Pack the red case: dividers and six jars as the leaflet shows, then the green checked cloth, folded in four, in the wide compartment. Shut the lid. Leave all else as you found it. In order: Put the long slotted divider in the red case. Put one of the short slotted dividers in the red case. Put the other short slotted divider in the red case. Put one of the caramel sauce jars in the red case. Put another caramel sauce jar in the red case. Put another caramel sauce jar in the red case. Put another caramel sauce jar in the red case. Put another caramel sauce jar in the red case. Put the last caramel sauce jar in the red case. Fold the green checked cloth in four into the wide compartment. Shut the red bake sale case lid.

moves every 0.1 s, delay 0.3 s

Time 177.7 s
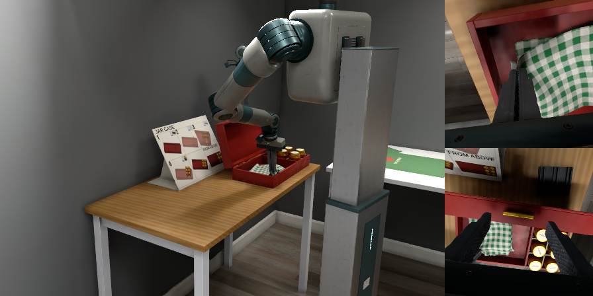C516 R526595799500600500554500584087e608517778 L562662738513597519416500555002e501571663

L491435495
L489434494498500501500
L487432493
L485431492497500502500
L482431491497500502500
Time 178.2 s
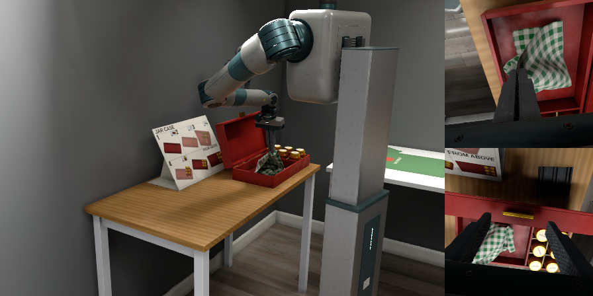C516 R526595799500600500554500584087e608517778 L559636737512597519416500554002e491560665

L481431491496500502500
L480431491496500502500
L480431490496500502500
L480432490496500502500
L477433488496500502500
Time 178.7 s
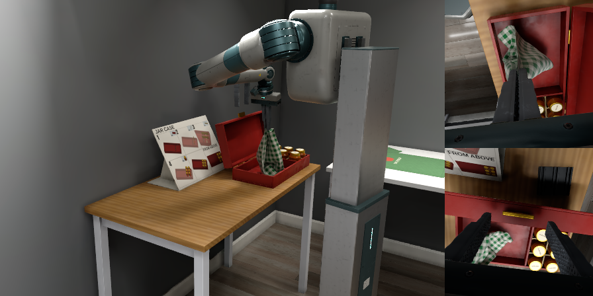C516 R526595799500600500554500584087e608517778 L553608734510598516416500554002e482544667

L474435486496500502500
L469438483496500503500
L466442480496500503500
L462447477496500503500
L459452474496500502500
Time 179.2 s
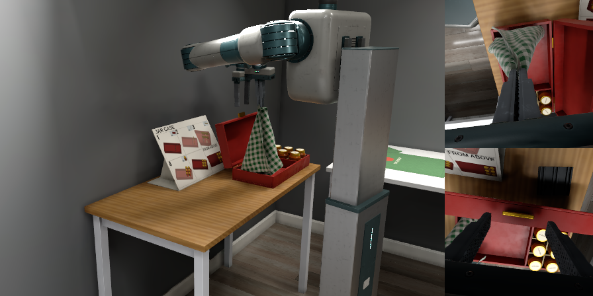C516 R526595800500600500554500584087e609517778 L544584730508599512416500554002e475526668

L456458472495500503500
L453462471495500503500e473462471
L453465470495500503500e475460470
L455466471496500503500e475457466
L462472475496500502500e481462470
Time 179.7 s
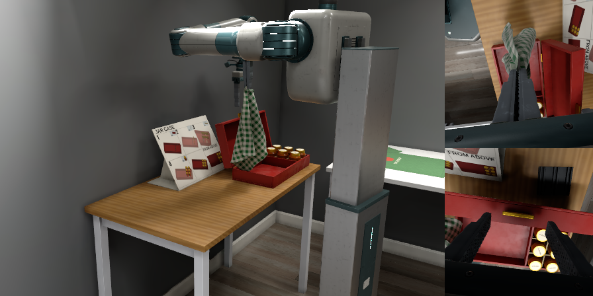C516 R526595799500600500554500584087e609517778 L527561720504600506416500554002e465511660

L471479480e487471477
L483487488498500501500
hold
hold
hold
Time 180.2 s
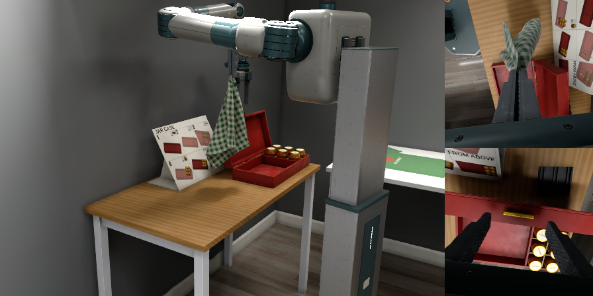C516 R526595799500600500554500584087e609517778 L511549711501600501416500554002e456495647

L500499498
hold
hold
hold
L500499497
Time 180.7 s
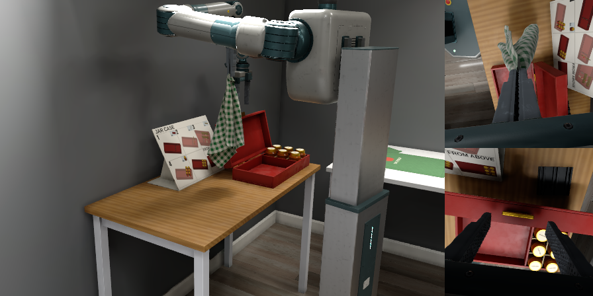C516 R527595800500600500554500584087e609517778 L510548710500600500416500554002e455493646

hold
L499499497
hold
hold
hold
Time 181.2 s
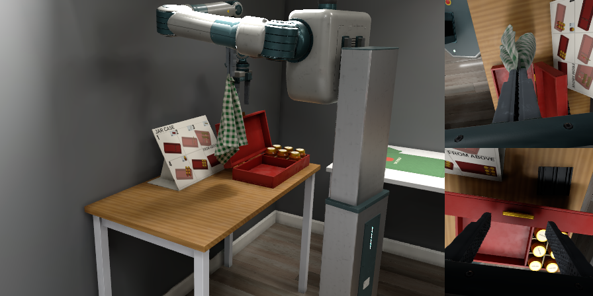C516 R526595799500600500554500584087e609517778 L509548710500600500416500554002e455493646

hold
hold
hold
hold
hold
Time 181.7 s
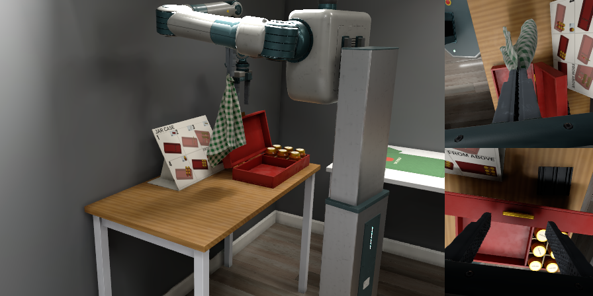C516 R526595799500600500554500584087e609517778 L509548709500600500416500554002e455493645

hold
hold
hold
hold
hold
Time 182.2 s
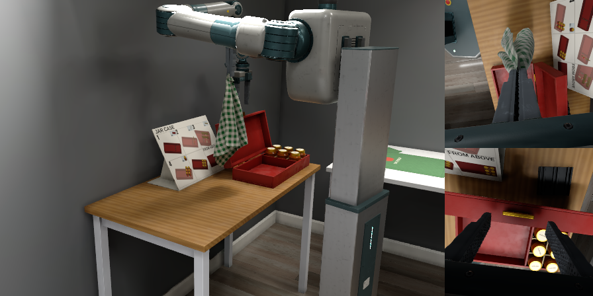C516 R526595799500600500554500584087e609517778 L509548709500600500416500554002e455493645

hold
hold
hold
hold
hold
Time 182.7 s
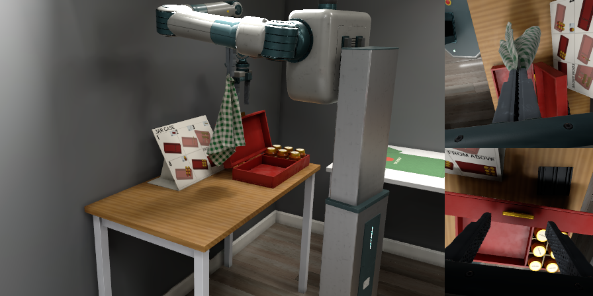C516 R526595799500600500554500584087e609517778 L509548710500600500416500554002e455493645

hold
hold
hold
hold
hold
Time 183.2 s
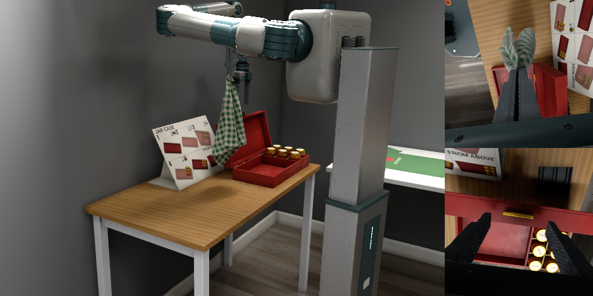C516 R526595799500600500554500584087e609517778 L509548710500600500416500554002e455493645

hold
hold
hold
hold
hold
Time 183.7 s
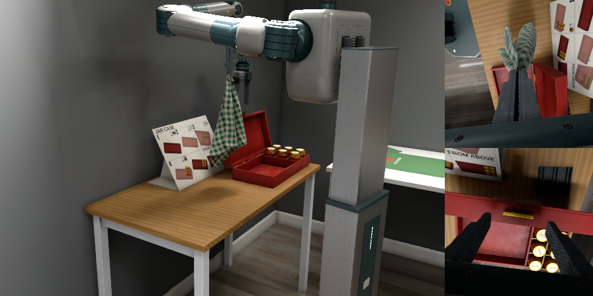C516 R526595799500600500554500584087e609517778 L509548709500600500416500554002e455493645

hold
hold
hold
hold
hold
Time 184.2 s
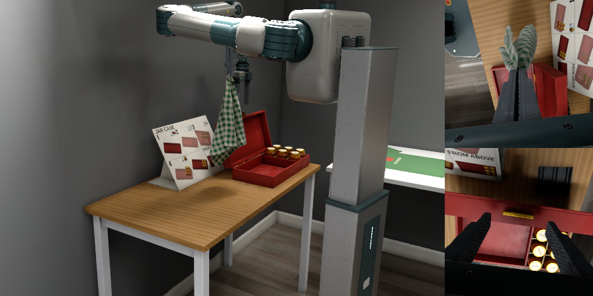C516 R526595799500600500554500584087e609517778 L509548710500600500416500554002e455493645

hold
hold
hold
hold
hold
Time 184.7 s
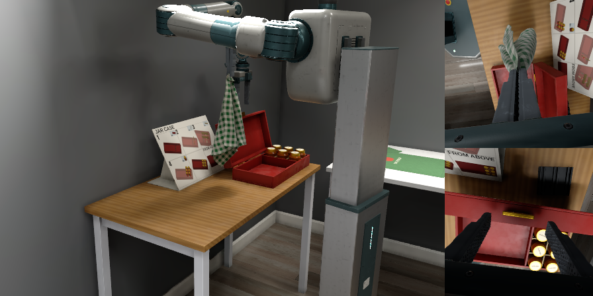C516 R526595799500600500554500584087e609517778 L509548709500600500416500554002e455493645

hold
hold
hold
hold
hold
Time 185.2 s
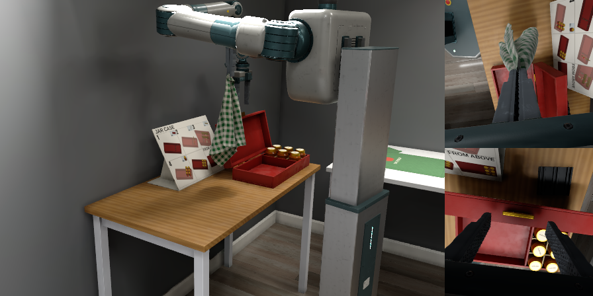C516 R526595799500600500554500584087e609517778 L509548709500600500416500554002e455493645

hold
hold
hold
hold
hold
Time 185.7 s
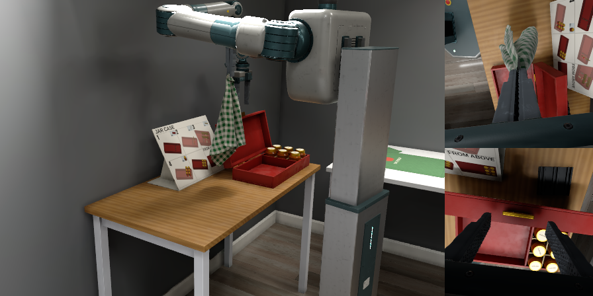C516 R526595799500600500554500584087e609517778 L509548709500600500416500554002e455493645

hold
hold
hold
hold
hold
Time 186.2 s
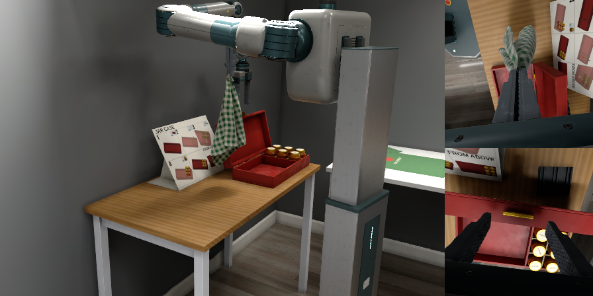C516 R526595799500600500554500584087e609517778 L509548709500600500416500554002e455493645

hold
hold
hold
hold
hold
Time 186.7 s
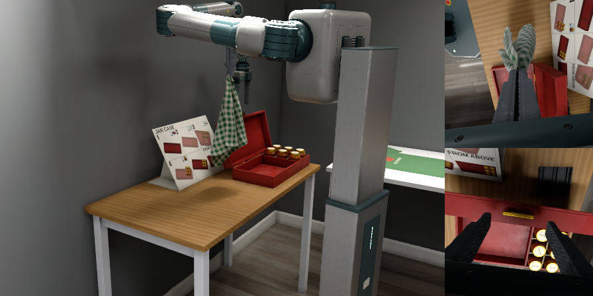C516 R526595799500600500554500584087e609517778 L509548709500600500416500554002e455493645

hold
hold
hold
hold
hold
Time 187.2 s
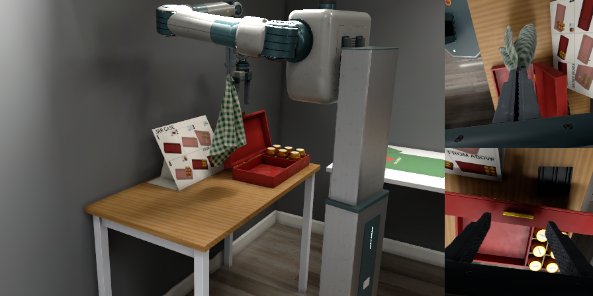C516 R526595799500600500554500584087e609517778 L509548709500600500416500554002e455493645

hold
hold
hold
hold
L498508494
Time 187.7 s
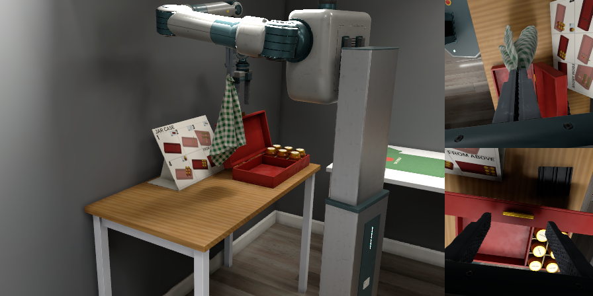C516 R526595799500600500554500584087e609517778 L509548710500600500416500554002e455493645

L496519490
L492531485
L489538481
L485542476
L483545470
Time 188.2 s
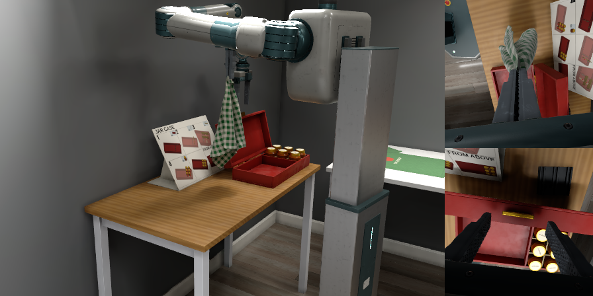C516 R527595800500600500554500584087e609517778 L509552708500600500416500554002e454494644

L480546463
L477547458
L475547455
L474548454
L475549454
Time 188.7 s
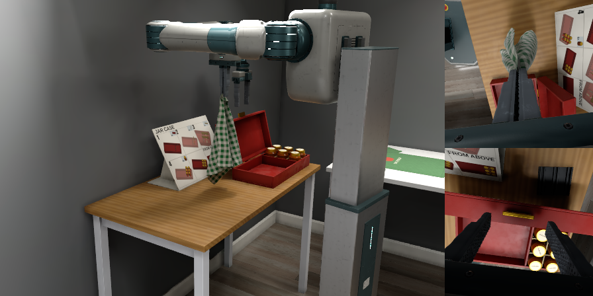C516 R526595800500600500554500584087e609517778 L502570697500600500416500554002e447506635

R500499497501500500497 L475549454e487527448
R499500488501497500500 L475549455
R498500476500492500497 L474548455
R496502457500486500500 L475548454
R494503441500480500496 L475548454
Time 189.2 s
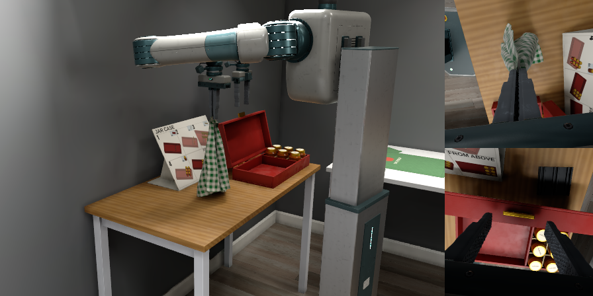C516 R526595799500600500554500584084e609517778 L491590679500600500416500554002e440519614

R492504427500476500500e490502498 L475549454
R491505420500473500495e484502497 L475548455
R490505416499472500500e479502496 L474549455
R490507416499471500496 L475549455
R490509416499471500500 L475548455
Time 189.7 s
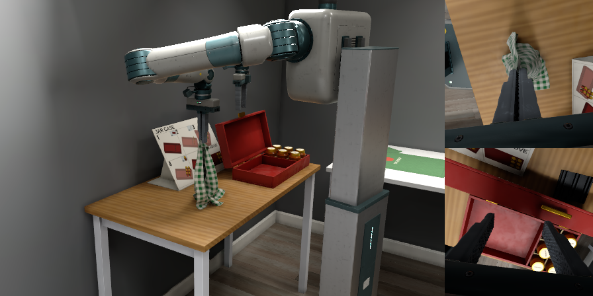C516 R524596779500600501532499595072e609517778 L481611661500600500416500554002e438529591

R491513417499471500496 L475548455
R492519418499471499500 L475548455e509508460
R492524420499470500496 L475548456e509506464
R492531422499470500500 L475548456
R492535424499471500495 L475548456
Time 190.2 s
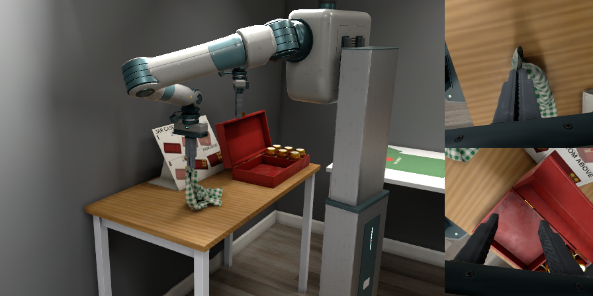C516 R520600745500600501492499600064e599519776 L470631642501600500416501554002e441535570

R492538425500471500500 L476547457
R492540426500472500496 L477544459
R492540426500471500500e451529465 L482536466
R493540428499472500497e453529462 L487526475
R494538432499473500500e456526461 L493514486
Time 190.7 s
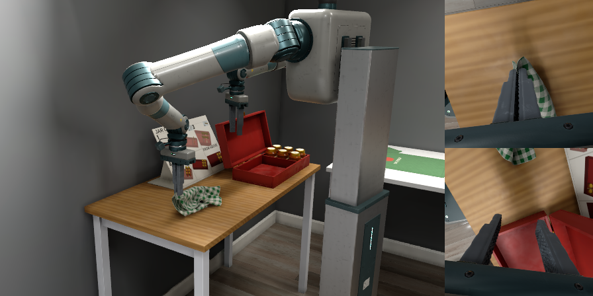C516 R516612716500600501455500589055e581529768 L460650626501600500416501554002e445538555

R495536438499475501500
R495528450499480501500
R497520463500486501500 L501499499
R499511479500492500500
R500505490500496501497
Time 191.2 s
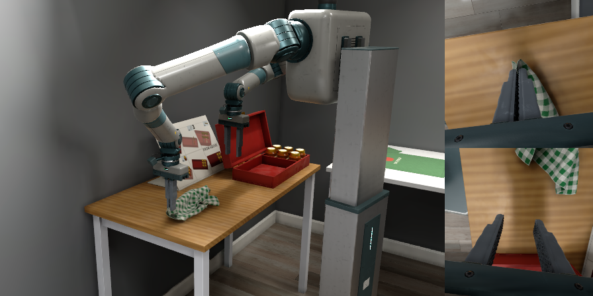C516 R513629687501600501424500565048e562540752 L455661616500600500416500554002e447540550

R501501497499499501497
hold
R502499500500500500500
hold
hold
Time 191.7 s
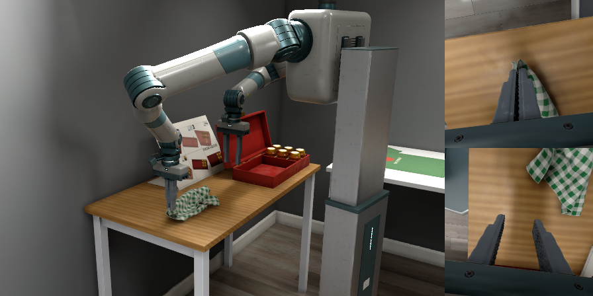C516 R512635677500600500416500554045e556545745 L455661616500600500416500554002e447540550

hold
hold
hold
hold
hold
R502499502 L503499502
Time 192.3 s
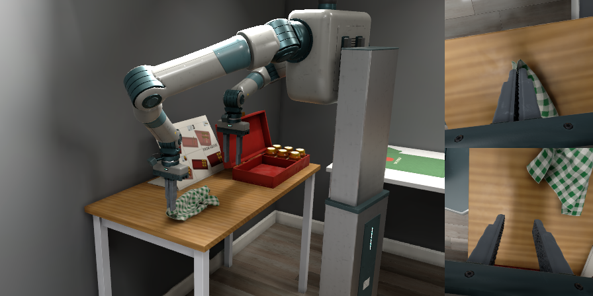C516 R512634677500600501416500554045e556545745 L455661616500600500416500554002e447540550

L503499503
hold
R502500501
hold
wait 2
R497506497500502500503
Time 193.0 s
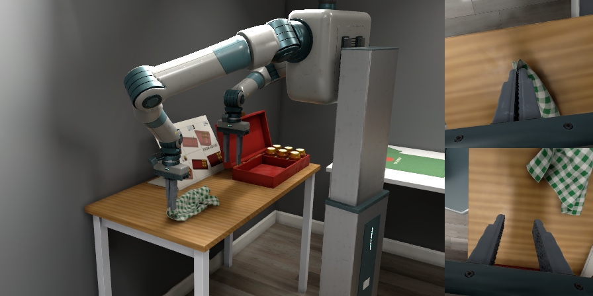C516 R512635678500600501416500554045e557545746 L455661617500600500416500554002e447540551

R492514493500505500505
R484527487500508500500
R479536483500511500503
R475543480500513501500
R473545479500513501500
R475544480500512501500
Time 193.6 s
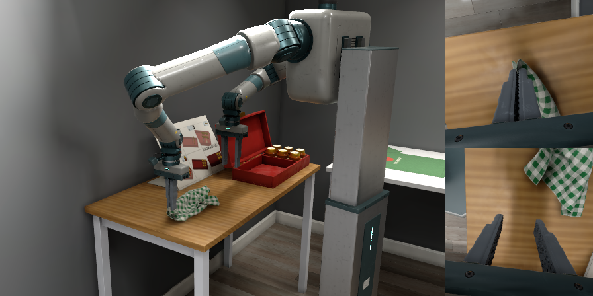C516 R510639676500600501418500558050e555548743 L455661617500600500416500554002e447540551

R478541483500511501500
R485536488500508501500
R491532493
R496530497500502501500
R499528499
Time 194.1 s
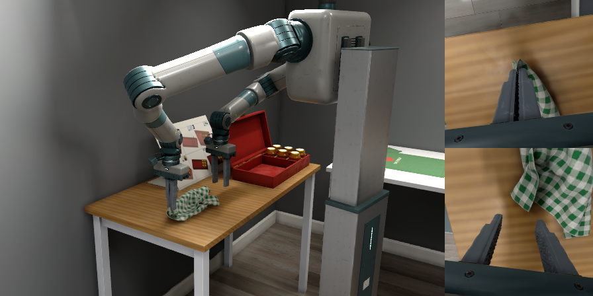C516 R499657668501600500430501571053e551561728 L455661617500600500416500554002e447540551

R500526500
R501523499
R501515500500500501500
R501507500
hold
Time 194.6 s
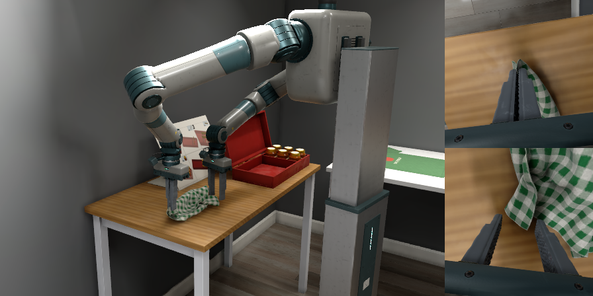C516 R496670666501600500433500574053e551568721 L455661617500600500416500554002e447540551

hold
hold
R502499500500500500491
hold
hold
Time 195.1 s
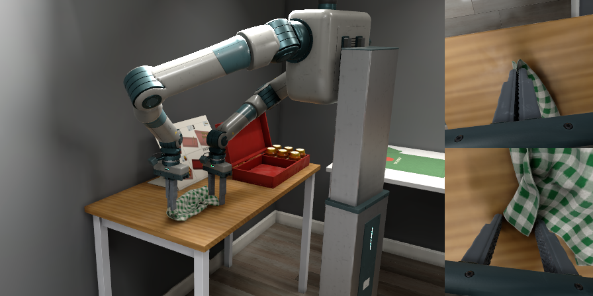C516 R496674666500600500433500574053e552570719 L455661617500600500416500554002e447540551

hold
R501499500500500501489
R502499501
hold
R502499500500500500500
